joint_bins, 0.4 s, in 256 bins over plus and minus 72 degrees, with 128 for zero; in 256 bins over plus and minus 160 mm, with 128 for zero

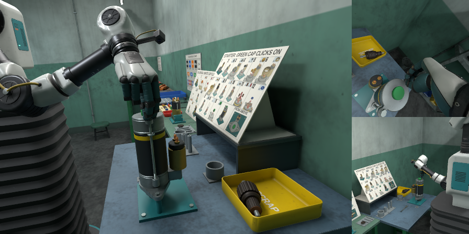R joints 29 28 89 -8 -102 59, 488 -500 251, 1 1 -100, 30 -95 -1, 0, tips 14 39 124, 24 54 125, 7 54 126, -10 42 56, -22 41 51. Torso joints 445. Base. Camera 461 -973 361, 18 95 -25, 98 -20 -7

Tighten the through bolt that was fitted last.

147 118 96 106 111 168 0 128 128 128 128 128 128 128 128 128 128 128 128 128 128 128 128 128 128 128
